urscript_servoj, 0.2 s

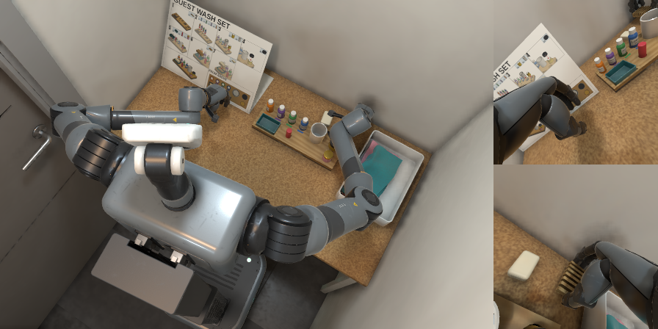R joints 37 41 -60 63 26 -39 61, 680 -296 60, -1 0 -100, 99 -17 -1, 66, tips 17 7 124, 27 89 125, 6 89 125, -16 82 121. L joints 18 57 -57 116 11 -54 63, 497 162 129, -1 0 -100, -98 19 1, 36, tips 17 -20 124, 26 -72 125, 6 -73 125, -15 -73 121. Torso joints 815. Base. Camera -107 -219 1408, 33 15 -93, 42 -91 0
servoj([0.6508, 0.7101, -1.0478, 1.0996, 0.4582, -0.6730, 1.0589]) # right
rq_move(81) # right
set_thumb([0.017, 0.007, 0.124]) # right
set_index([0.027, 0.089, 0.125]) # right
set_middle([0.006, 0.089, 0.125]) # right
set_ring([-0.016, 0.082, 0.121]) # right
servoj([0.3060, 0.9876, -1.0014, 2.0284, 0.1953, -0.9495, 1.0924]) # left
rq_move(160) # left
set_thumb([0.017, -0.020, 0.124]) # left
set_index([0.026, -0.072, 0.125]) # left
set_middle([0.006, -0.073, 0.125]) # left
set_ring([-0.015, -0.073, 0.121]) # left
set_torso([0.815])
set_base([0.000, 0.000, 0.0000])

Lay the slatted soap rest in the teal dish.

servoj([0.6560, 0.7376, -1.0487, 1.1428, 0.4733, -0.6967, 1.0601]) # right
rq_move(119) # right
set_thumb([0.017, 0.017, 0.123]) # right
set_index([0.027, 0.083, 0.125]) # right
set_middle([0.006, 0.084, 0.124]) # right
set_ring([-0.016, 0.083, 0.121]) # right
rq_move(161) # left
set_thumb([0.017, -0.021, 0.124]) # left
set_base([0.000, 0.000, 0.0003])
